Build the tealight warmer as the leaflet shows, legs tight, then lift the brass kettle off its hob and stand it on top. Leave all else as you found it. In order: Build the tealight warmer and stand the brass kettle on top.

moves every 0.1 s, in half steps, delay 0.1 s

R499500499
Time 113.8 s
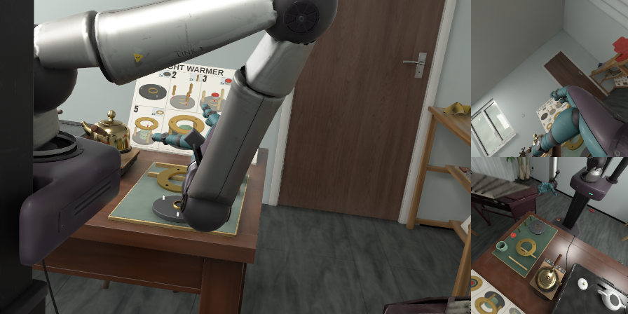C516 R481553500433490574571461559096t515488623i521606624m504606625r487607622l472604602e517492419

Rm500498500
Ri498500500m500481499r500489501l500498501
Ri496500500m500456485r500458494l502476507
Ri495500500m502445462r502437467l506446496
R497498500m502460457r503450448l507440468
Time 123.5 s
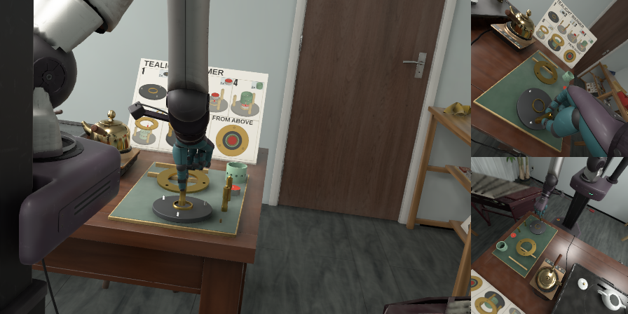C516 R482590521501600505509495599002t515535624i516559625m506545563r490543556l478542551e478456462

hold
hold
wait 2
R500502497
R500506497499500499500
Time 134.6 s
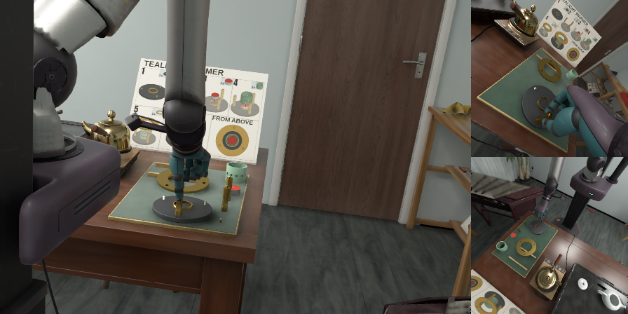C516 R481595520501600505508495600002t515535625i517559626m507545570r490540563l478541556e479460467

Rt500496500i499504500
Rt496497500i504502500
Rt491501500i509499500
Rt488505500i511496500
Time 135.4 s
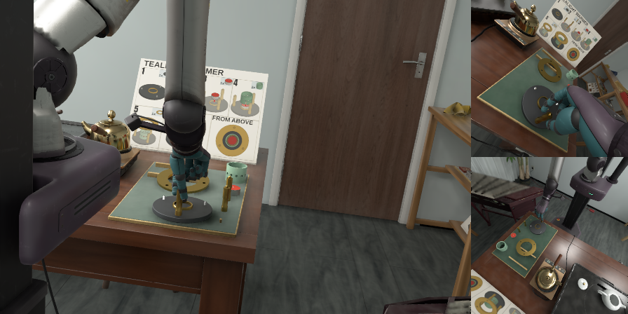C516 R481595520501600505508495600000t504537624i527557626m507545570r490540563l478541556e479460468

Rt511507499i495492497
Rt509505499
hold
Rt510508498i497492497
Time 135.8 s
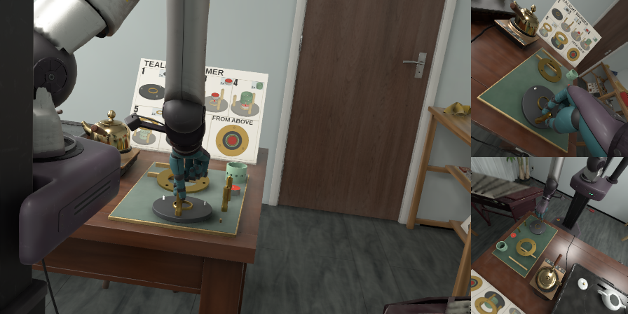C516 R481595520501600505508495600000t508539624i523554626m507545570r490540563l478541556e479460468

Rt510509497
Rt510510496i496491496
Rt510511496
Ri497489496
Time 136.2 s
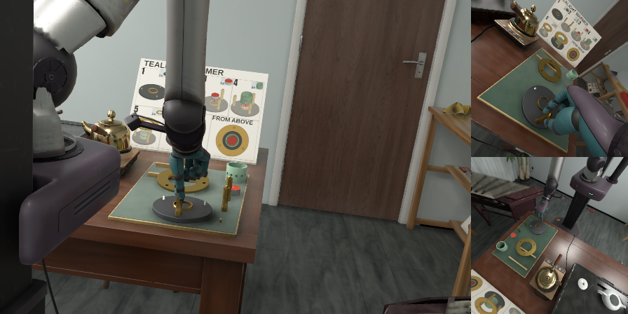C516 R481595520501600505508495600000t510537625i521557626m507545570r490540563l478541556e479460468

Rt508513496
Rt503500500i498501500
Rt502497500i499503500
Rt501495499i499504499
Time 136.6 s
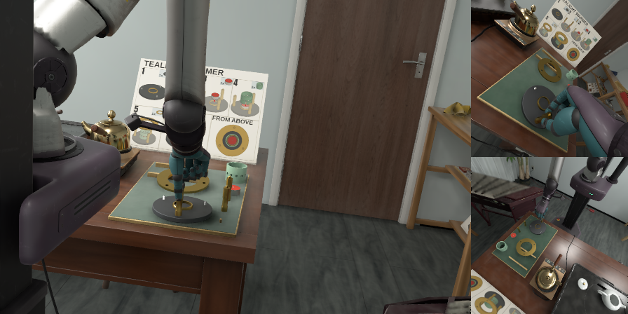C516 R481595520501600505508495600003t516535625i516559626m507545570r490540563l478541556e479460467

Rt498497499i502503499
Rt492499500i507501500
Rt488503500i511497500
Rt489506500i511495500
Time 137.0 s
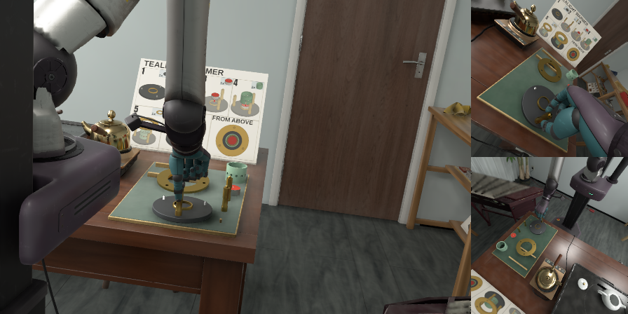C516 R481595520501600505508495600009t513530624i518563626m507545570r490540563l478541556e479460468

Rt495507500i505493500
Rt503510499i498491498
Rt509512498i494488497
Rt510511498i494489497
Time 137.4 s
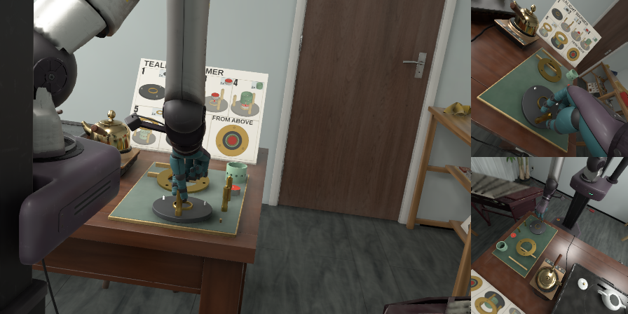C516 R481595520501600505508495600000t504538625i527555626m507545570r490540563l478541556e479460468

Rt511507499i496493498
hold
R501500499t511508498i497493497
Rt511510497i496492496
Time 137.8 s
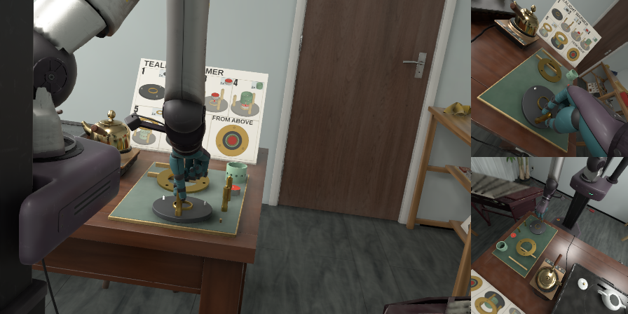C516 R481595520501600505508495600000t507537625i523555626m507545570r490540563l478541556e479460467

Rt511511496i496491496
hold
Rt510513496i498489496
hold
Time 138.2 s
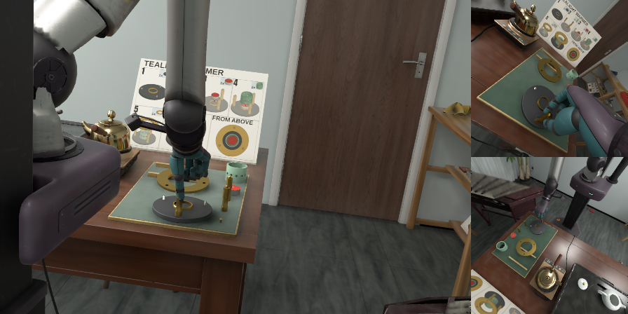C516 R481595520501600505508495600001t511535625i519558626m507545570r490540563l478541556e479460468

Rt508514495
Rt503498499i498502499
Rt502495499i498505499
Rt500496500i500504500
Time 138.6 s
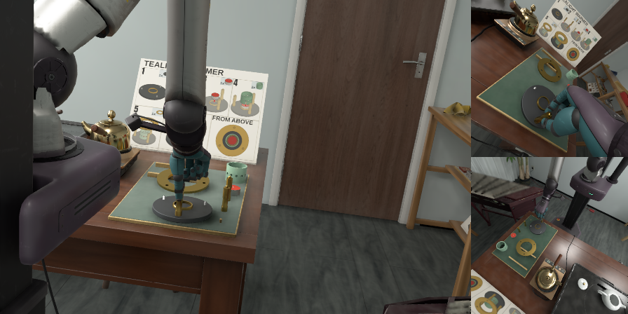C516 R481595520501600505508495600003t516534625i517559626m507545570r490540563l478541556e479460467

Rt495498500i505502500
Rt489502500i509498500
Rt488505500i511495500
Rt492507500i507494500
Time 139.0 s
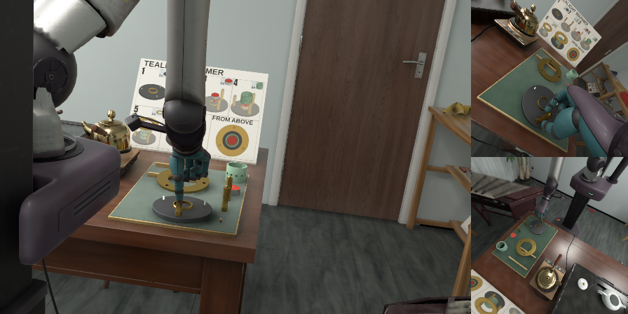C516 R481595520501600505508495600008t511531624i521562626m507545570r490540563l478541556e479460468

Rt500508499i501493499
Rt507511499i496489498
Rt510512498i494488496
Rt511507499i496492497
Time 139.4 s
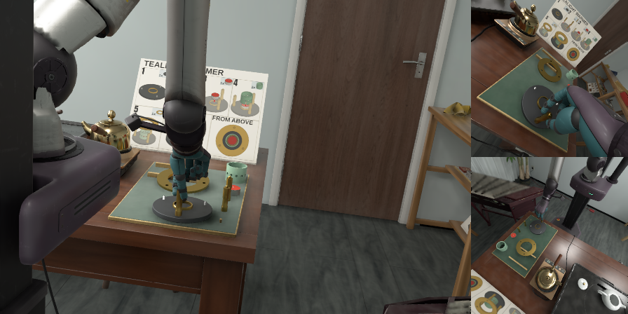C516 R481595520501600504508495600000t505539624i526554625m507545570r490540563l478541556e479460468

Ri496493497
Rt510506498
Ri496492497
Rt509508497i496491496
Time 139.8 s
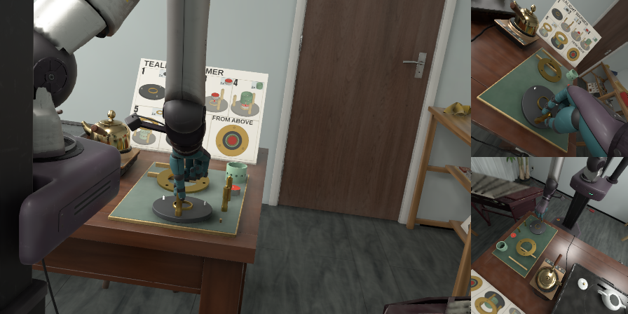C516 R481595520501600505508495600000t509539625i523555626m507545570r490540563l478541556e479460468

hold
Rt509511496i497489496
hold
Rt508512496
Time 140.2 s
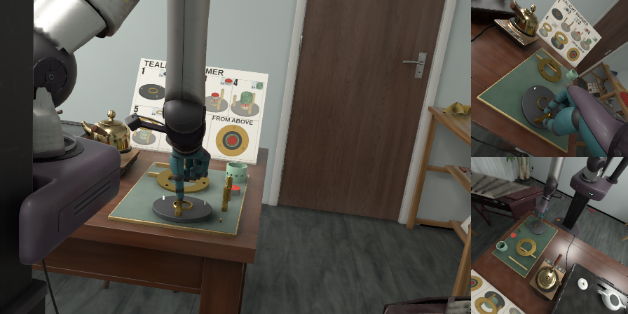C516 R481595520501600505508495600000t512536625i519558626m507545570r490540563l478541556e479460468

Rt502498500i498501500
Rt501495500i498504500
Ri499504499
Rt497497499i503503499
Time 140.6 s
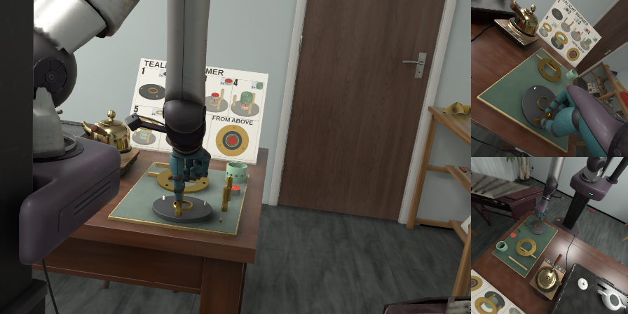C516 R481595520501600505508495600004t516534625i516560627m507545570r490540563l478541556e479460467

Rt492500500i508500500
Rt488504500i511497500
Rt489506500i509494500
Rt496508499i503493499
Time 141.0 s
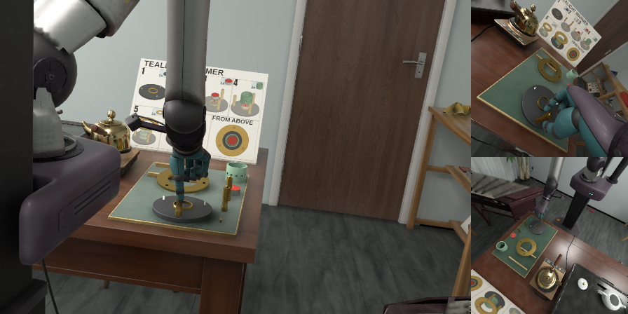C516 R481595520501600505508495600007t508531625i523562626m507545570r490540563l478541556e479460468

Rt505510499i498490498
Rt510512498i495488497
Rt511507499i495492498
hold
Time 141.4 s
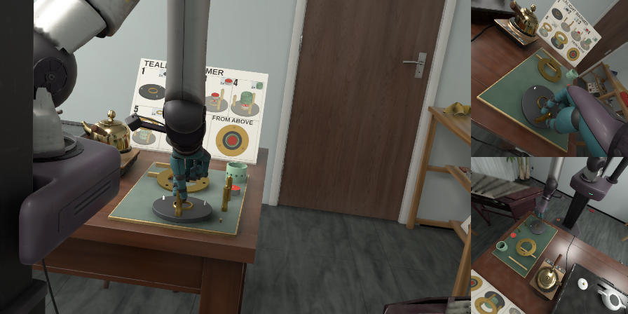C516 R481595520501600505508495600000t506539624i526554625m507545570r490540563l478541556e479460468

Rt510507499
Rt510509497i496492496
Rt510510497i496491496
Rt511511496
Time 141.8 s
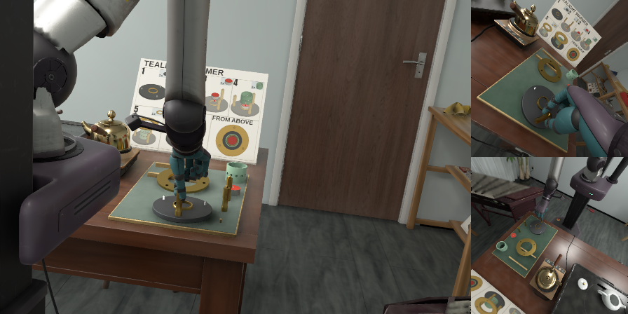C516 R481595520501600505508495600000t508537625i523556626m507545570r490540563l478541556e479460467

Ri497489496
hold
Rt509513496
Rt504500500i498501500
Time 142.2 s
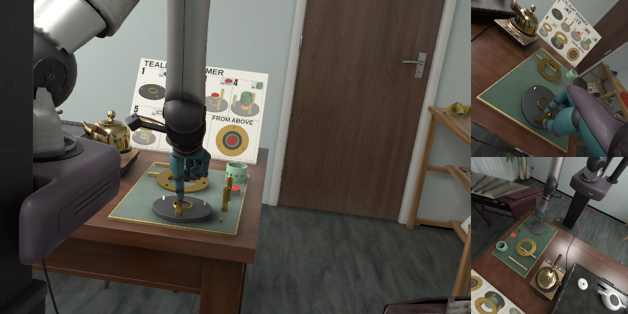C516 R481595520501600505508495600002t513535625i517558626m507545570r490540563l478541556e479460468

Rt503498500i499503500
Rt502496499i499504499
Rt499497499i501503499
Rt494499500i506501500
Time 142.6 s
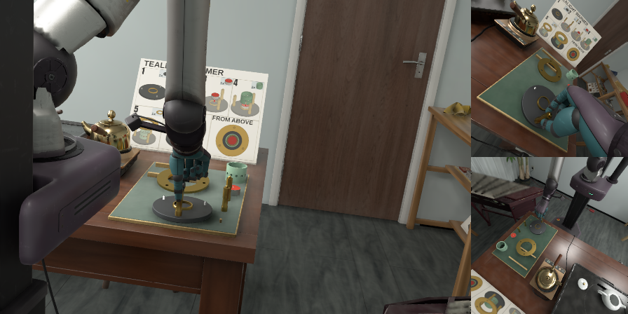C516 R481595520501600505508495600006t516532625i516561626m507545570r490540563l478541556e479460468

Rt489502500i510498500
Rt489505500i511495500
Rt493507500i506494500
Rt501509499i500492499
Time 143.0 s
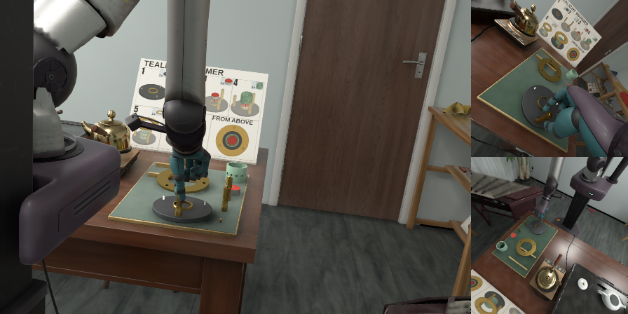C516 R481595520501600505508495600005t506533625i526561626m507545570r490540563l478541556e479460468

Rt508511498i495488497
Rt510512498i494488496
Rt511507499i496492497
Ri496493497
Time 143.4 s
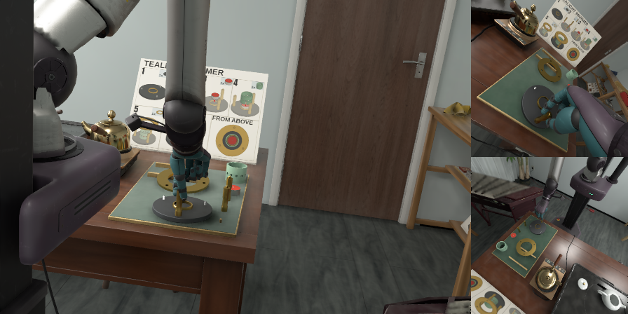C516 R481596520501600505508495600000t506539624i525554626m507545570r490540563l478541556e479460468

hold
Rt511509497i496491496
Ri496490496
Rt511511496i496490496
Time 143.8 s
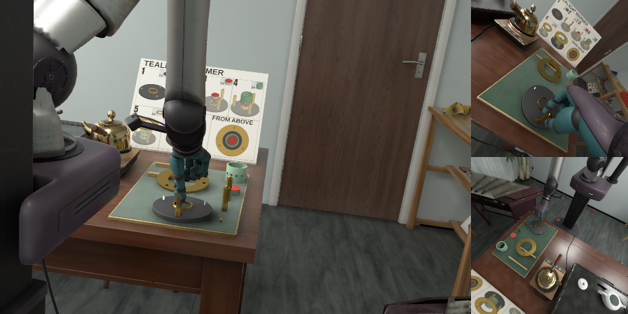C516 R481595520501600505508495600000t508537625i523556626m507545570r490540563l478541556e479460467

Ri497489496
Rt509513496i498488496
hold
Rt503499500i498502500
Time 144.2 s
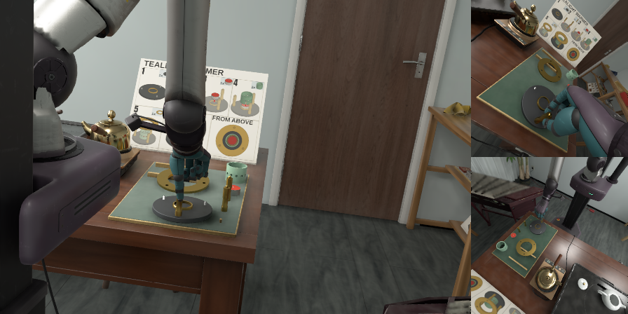C516 R481595520501600505508495600002t513535625i517559626m507545570r490540563l478541556e479460468

Rt502496499i499504499
Rt501496499i500504499
Rt496497500i504502500
Rt491501500i509500500
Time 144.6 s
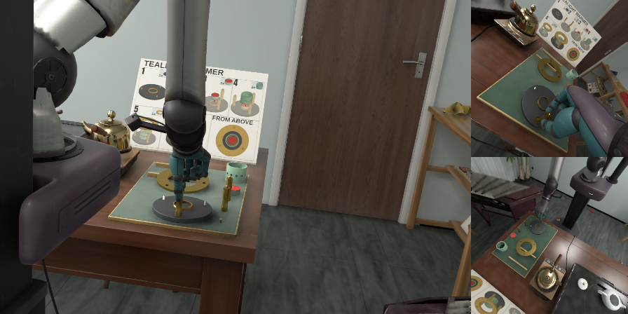C516 R481595520501600505508495600007t516532624i515562626m507545570r490540563l478541556e479460468

Rt488505500i511496500
Rt491507500i508494500
Rt498508500i502493500
Rt506510499i497490498
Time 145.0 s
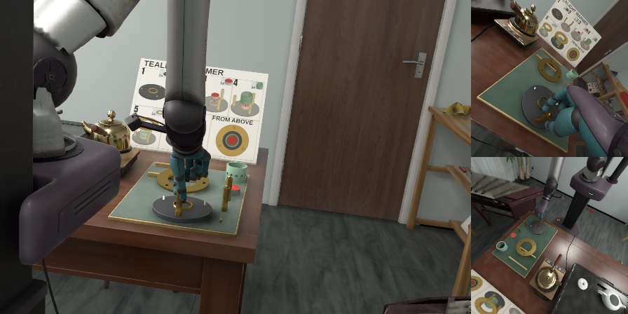C516 R481595520501600505508495600003t504535625i527559626m507545570r490540563l478541556e479460468

Rt510512498i494488496
Rt511507499i495492498
hold
Rt511507498i497492497
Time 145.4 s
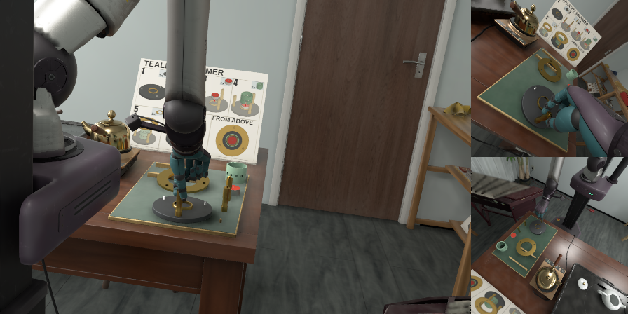C516 R481596520501600505508495600000t506539625i524555626m507545570r490540563l478541556e479460468

Ri497491496
Rt511510496i497491495
Ri496490495
Rt510512496
